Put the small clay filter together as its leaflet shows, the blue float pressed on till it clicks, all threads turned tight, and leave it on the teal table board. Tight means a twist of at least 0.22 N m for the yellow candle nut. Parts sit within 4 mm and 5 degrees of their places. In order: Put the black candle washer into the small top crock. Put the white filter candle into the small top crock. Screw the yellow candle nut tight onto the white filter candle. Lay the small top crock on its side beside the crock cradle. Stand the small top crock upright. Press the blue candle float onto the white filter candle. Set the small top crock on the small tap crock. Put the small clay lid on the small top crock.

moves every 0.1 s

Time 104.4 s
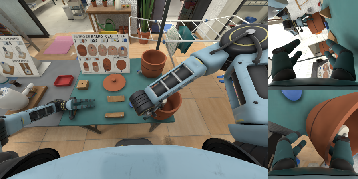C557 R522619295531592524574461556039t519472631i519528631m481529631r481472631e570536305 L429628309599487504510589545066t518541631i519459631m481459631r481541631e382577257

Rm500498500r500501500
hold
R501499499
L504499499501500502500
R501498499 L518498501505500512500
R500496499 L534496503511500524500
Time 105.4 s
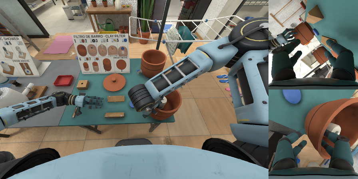C557 R521610296530592524574462556039t519473631i519528631m481527631r481473631e571532304 L448628311595532501474575561066t518541631i519459631m481459631r481541631e376566252

R500439524500494503500 L561493506518509542500e500477517
R507443540500488506500e546479477 L562492507518510542500e508480534
R516459556501483509500e556492474 L563491508517512541500e518478553
R522475568502480511500e558505474 L563491508516514541500
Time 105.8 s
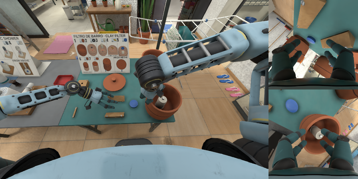C557 R522594309521594526569467564039t519473631i519528631m481527631r481473631e583525299 L467627313572570500456546577066t518541631i519459631m481459631r481541631e377559260

R526488575504479511500e553516476 L562493508516515540500
R527495578504479511500e546520478 L561495507517515539500
R528498579506479511500e538522480 L561496507518515538500
R528499579506479511500e530520483 L561496506516515537500
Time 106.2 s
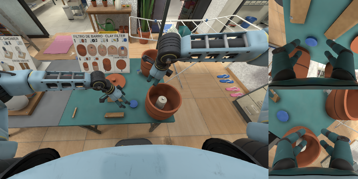C557 R529592333503595531557473578039t519473631i519528631m481527631r481473631e598530291 L485626314538593504458513590066t518541631i519459631m481459631r481541631e393550284

R528500579508478511500 L557496507507515537500
R528500580508478511500 L550497505498514536500
R528501580510478511500 L535497502494510527500
R527500580510479511500 L520497499495506516500
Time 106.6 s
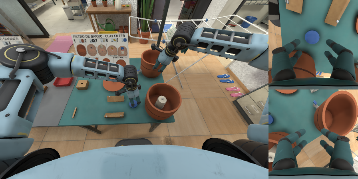C557 R536592358483592536540473587039t519473631i519528631m481527631r481473631e603536288 L498626316503600501469500595066t518541631i519459631m481459631r481541631e423545300

R525500578511479510500
R522500574512481509500
R518500565511483508500
R516501555510486507500
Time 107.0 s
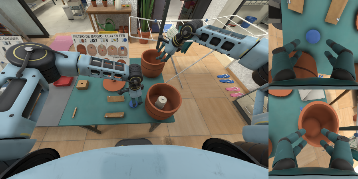C557 R543592381467585540525467591039t519473631i519528631m481527631r481473631e601542291 L499625316500600500470500595066t518541631i519459631m481459631r481541631e429544301

R511501536507491505500 L500500499
R506500519505495503500
hold
hold
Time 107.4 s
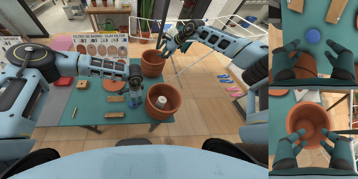C557 R545592387461582541520464591039t519473631i519528631m481527631r481473631e598545294 L499626316500600500470500595066t518541631i519459631m481459631r481541631e429544301

hold
R498500499
hold
hold
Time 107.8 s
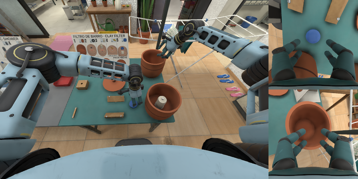C557 R545592388461582542520463591039t519473631i519528631m481527631r481473631e598546294 L499626316500600500470500595066t518541631i519459631m481459631r481541631e429544301

R498499499
R496499499 L498500499
hold
L498500499
hold
